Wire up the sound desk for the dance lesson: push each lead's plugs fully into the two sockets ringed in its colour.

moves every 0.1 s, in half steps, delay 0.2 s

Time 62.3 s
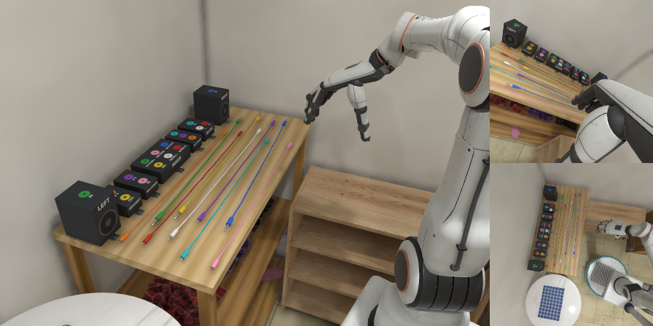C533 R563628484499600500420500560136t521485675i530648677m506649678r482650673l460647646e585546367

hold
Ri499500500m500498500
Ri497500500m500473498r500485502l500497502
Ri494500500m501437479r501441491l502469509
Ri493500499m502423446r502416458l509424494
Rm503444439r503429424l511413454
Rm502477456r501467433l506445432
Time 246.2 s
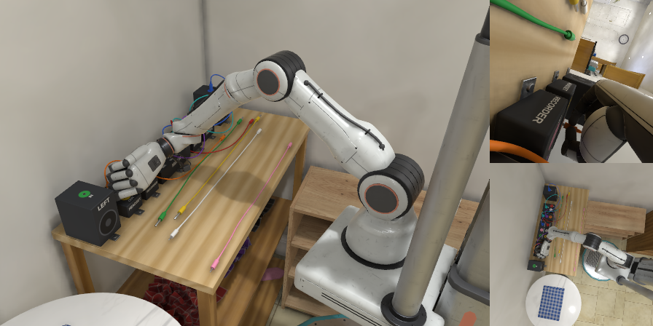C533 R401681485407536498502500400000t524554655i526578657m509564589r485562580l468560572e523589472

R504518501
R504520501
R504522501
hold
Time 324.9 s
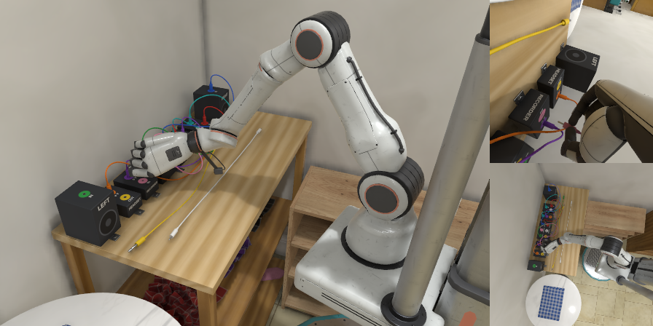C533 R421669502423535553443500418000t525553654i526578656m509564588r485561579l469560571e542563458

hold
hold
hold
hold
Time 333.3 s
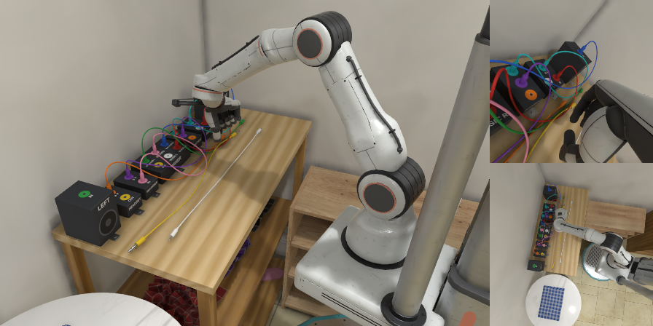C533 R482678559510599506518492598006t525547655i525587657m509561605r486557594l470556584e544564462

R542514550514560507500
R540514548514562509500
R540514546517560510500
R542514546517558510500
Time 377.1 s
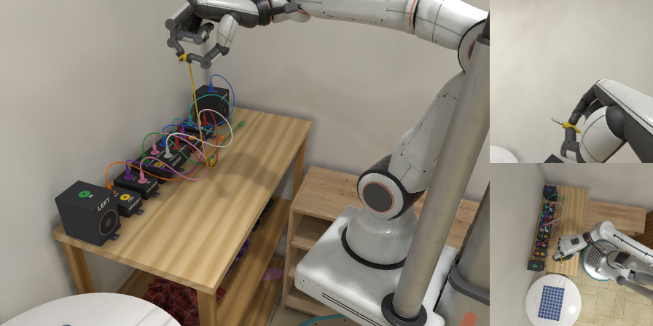C533 R469573456443574465419442511000t525552654i526579657m509564588r486562579l469559572e604551407

Ri502492496r500500499
Rl501499501
Rt502510495m500499501
hold
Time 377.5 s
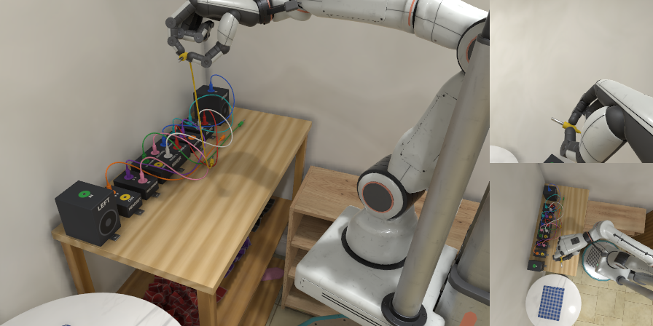C533 R469573457443574465419442511000t526552655i527579657m509565588r486562578l468560571e604551407

hold
hold
R507484511
R511470520499500502500
R514460525499500504500t502511494i501491495r499500501
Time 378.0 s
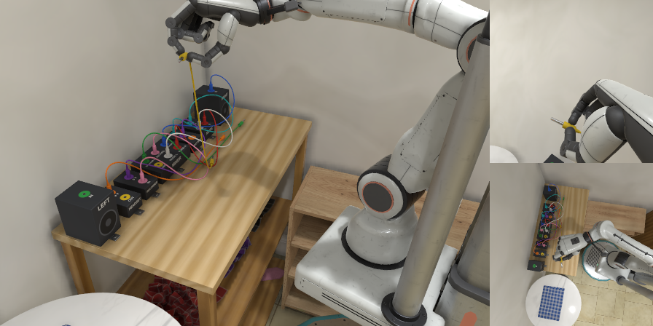C533 R469573457443574465419442511000t526552655i527579657m509564588r486562579l469559572e604551407

R515456527
R516452525499500504500t502510495i501492496
R518450523499500504500
R518450516499500504500i502491495
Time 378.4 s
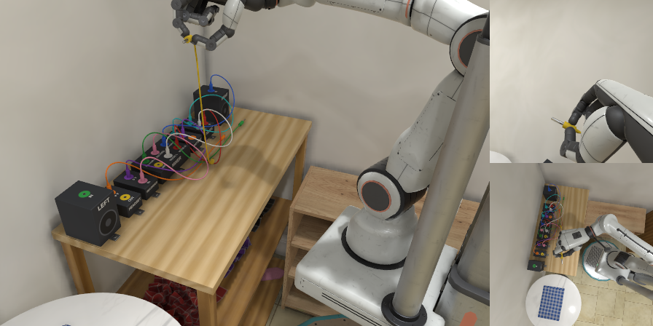C533 R472564462441572465420440512000t526552654i526579657m509564588r485561579l469559572e601550407

R517448512501500504500i501492496
R516452508501500504500i501491495
R517454504i501492496
R515460501499500502500
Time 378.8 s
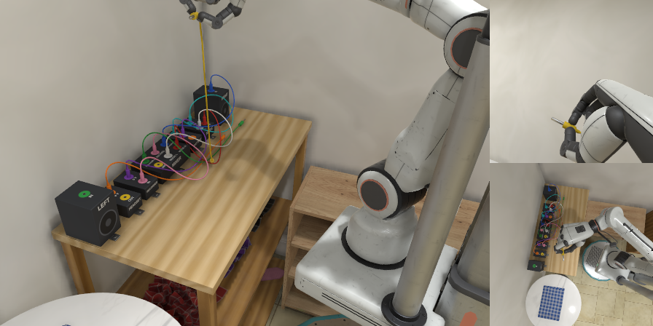C533 R475553465438570465422438511000t526552654i526579657m509564588r485561580l469559572e599550407

R510466500
R506480501
hold
hold
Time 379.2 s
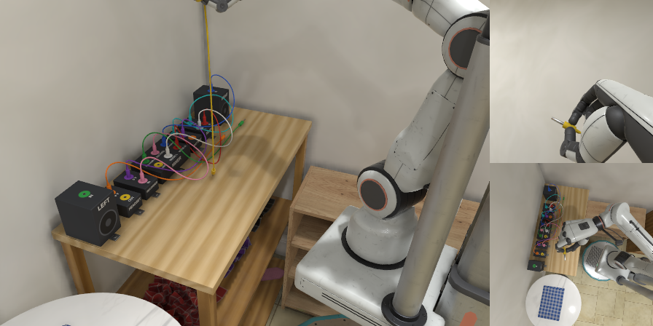C533 R478545466437569465423437512000t526552654i526579657m509564588r485561580l469559572e598550407

hold
hold
hold
R500500502
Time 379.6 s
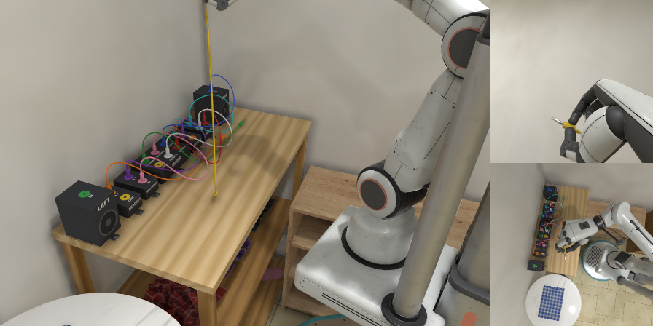C533 R478545466437569464423437512000t526552654i526579657m509564588r485561580l469559572e598550407

hold
hold
R502500501
hold
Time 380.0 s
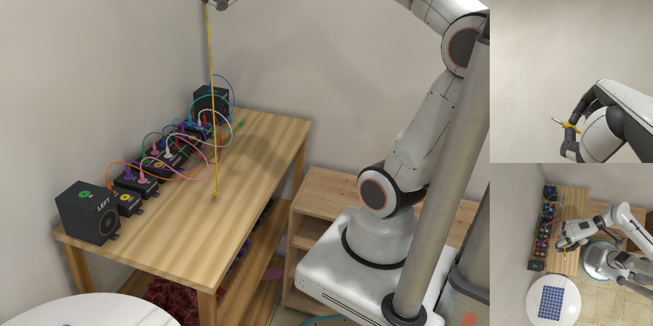C533 R478545466437569464423437512000t526552654i526579657m509564588r485561580l469559572e598550407

hold
hold
hold
R489520507509494502500
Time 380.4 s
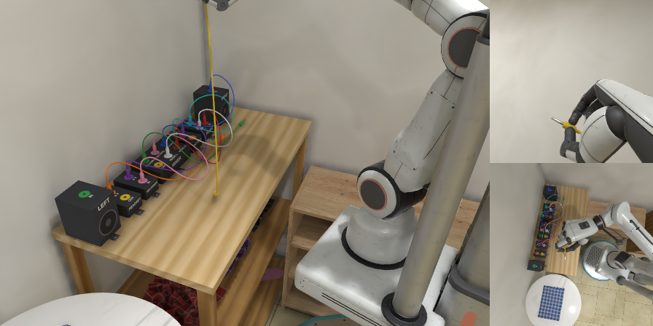C533 R478545466437569464423437512000t526552654i526579657m509564588r485561580l469559572e598550407

R478544513519490504500
R468566520526486504500i502491495
R462576523530482507500t502513493i502489494
R457592527535480510500t502515492i503487493
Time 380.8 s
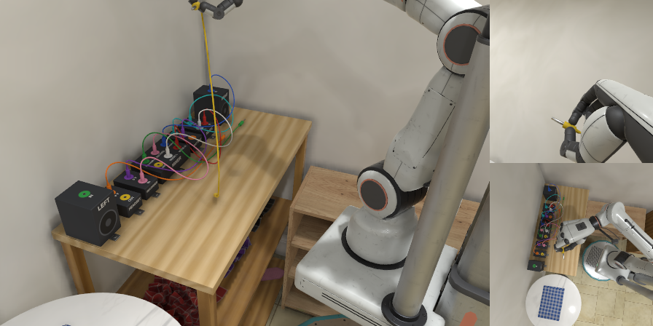C533 R475551468438572468424435502000t526552654i526579657m509564588r485561580l469559572e597549409

R455602529540480511500t502517491i503485492
R453606529542480511500t503519490i504483490
R453608529542480513500t503520489i503481489
R453610527542480513500
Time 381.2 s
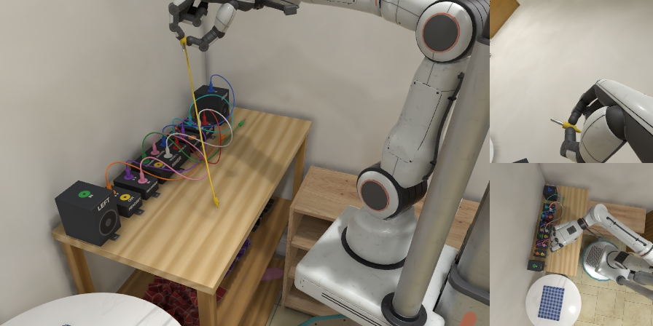C533 R465572474437575479431433473000t525552654i527579657m509564588r485561580l469559572e591547419

R453608525542480513500
R452606524541480515500
R452608524541480515500
R457612527543482517500
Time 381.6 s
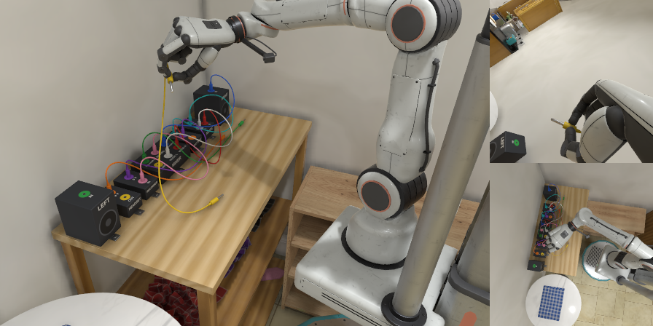C533 R454596481432573492443441443000t525552654i526579657m509564588r485561580l469559572e581546431

R464610529541484517500
R470610532539486520500
R471612535538488520500
R466610529538490520500
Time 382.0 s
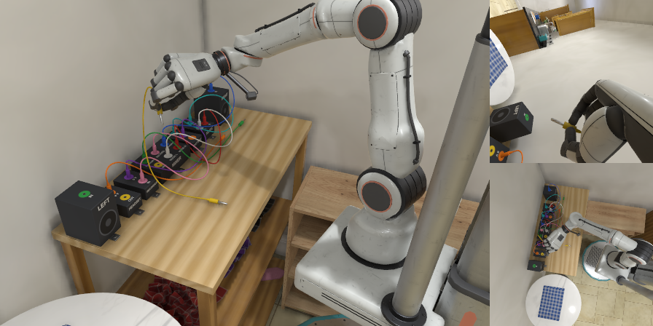C533 R444620487423564504459456420000t525552654i526579657m509564588r485561580l469559572e569549444

R453608517539490520500
R439596496537488516500
R429586478534486515500
R431576467531488511500
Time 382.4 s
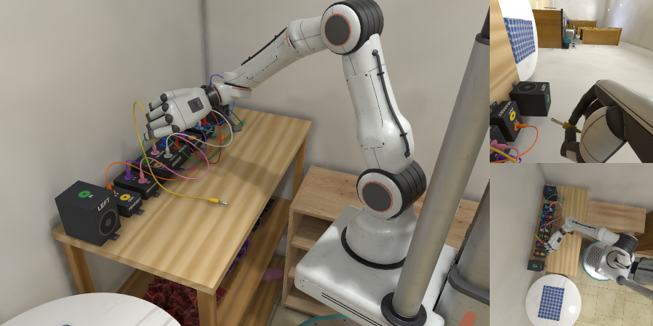C533 R433643493414549512472475407000t525552654i526579657m509564588r485561580l469559572e557556456

R438566463527490508500
R450554462520490506500
R461548466515492505500
R474540475511494504500
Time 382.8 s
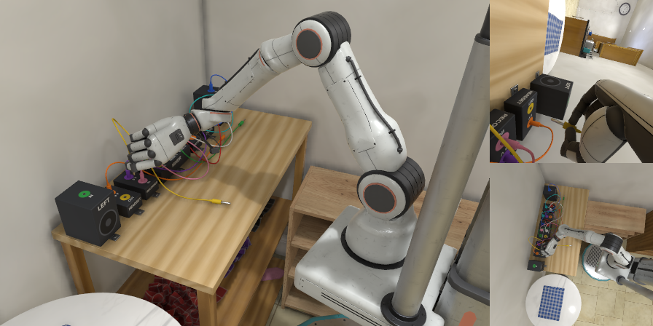C533 R419660486409539513483494402000t525552654i526579657m509564588r485561580l469559572e543564462

R484530483507496503500
R492516492
R499504496t503517491i503485492r500500499
Rt503513493i502489494m500501499l500501499
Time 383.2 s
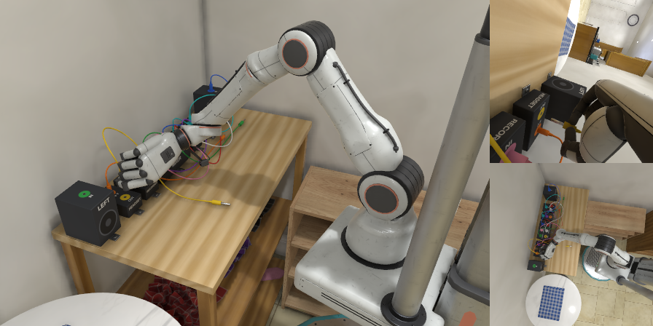C533 R413668481408536512487500401000t525552654i526579657m509564588r485561580l469559572e536569463

Rt502509495i501492496
hold
Rt502510495m500500501l501500500
R502496500l501499501
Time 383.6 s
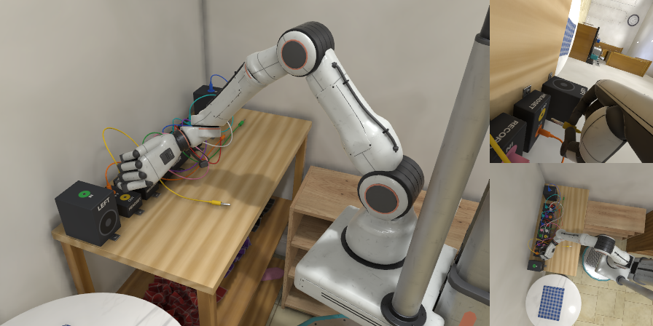C533 R413669481408536512487500401000t525552654i526579657m509565588r485561579l468560571e536570463

R504494499
hold
hold
hold
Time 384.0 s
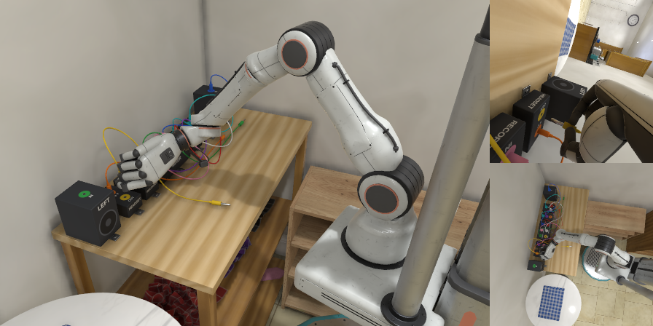C533 R413668481408536512487500401000t525552654i526579657m509565589r485561579l468559572e536569462

hold
R502512500
R500524498
R500522498
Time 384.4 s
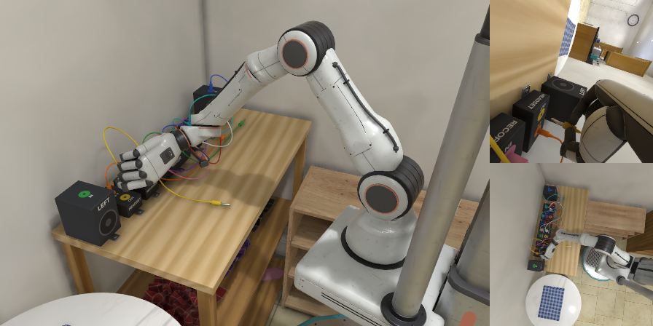C533 R413668481408536512487500401000t525552654i526579657m509565589r485561579l468559572e536569462

R502514500
R504508501
R502508500
R502506500
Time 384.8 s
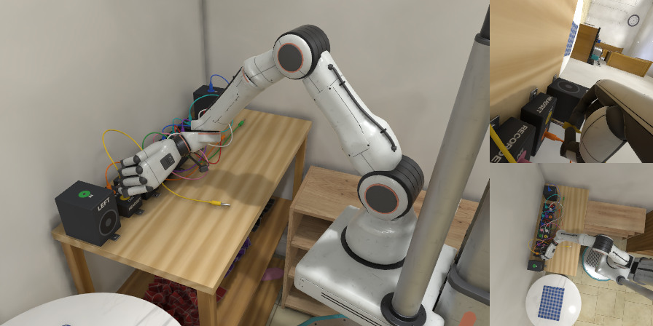C533 R413673481408536512487500401000t525552654i526579657m509565589r485561579l468559572e534572464

R502506500
hold
R502502500
hold
